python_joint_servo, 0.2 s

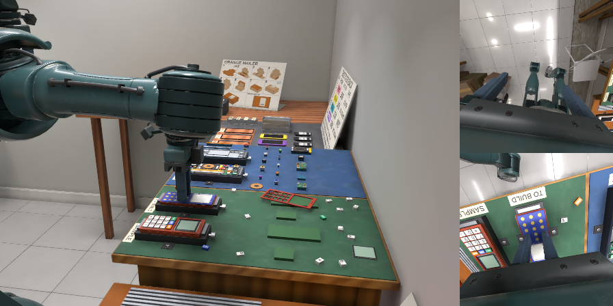R joints 102 87 -116 129 -99 79 -66, 314 -356 37, 0 0 -100, 95 32 0, 23. L joints 122 49 -90 125 -58 98 -102, 312 163 269, 0 0 -100, 0 -100 0, 110. Torso joints 370. Base. Camera -349 -828 428, 83 44 -34, 47 -88 0
right.servo_j([1.775, 1.524, -2.025, 2.245, -1.723, 1.371, -1.159])
right.gripper.move(0.023)
left.servo_j([2.132, 0.848, -1.564, 2.174, -1.019, 1.704, -1.775])
left.gripper.move(0.110)
torso.move(0.370)
base.move(0.000, 0.000, 0.000)

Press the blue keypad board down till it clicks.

right.servo_j([1.754, 1.521, -2.041, 2.227, -1.735, 1.337, -1.180])
left.servo_j([2.132, 0.840, -1.565, 2.165, -1.018, 1.706, -1.776])
